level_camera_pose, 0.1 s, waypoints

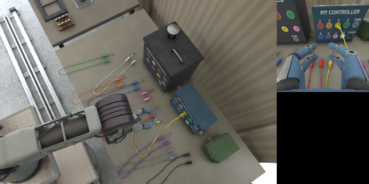R 77 1074 230, 82 35 45, 48 -1 -88, 29, tips 18 -23 147, 18 23 146, -18 23 146, -18 -23 146. Base. Camera 1175, 0 95 32, 100 0 0
R519769307582535545548499412029t500500500i500500500m500500500r500500500 B500500500

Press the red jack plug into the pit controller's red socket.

R518781309583535544547499412030
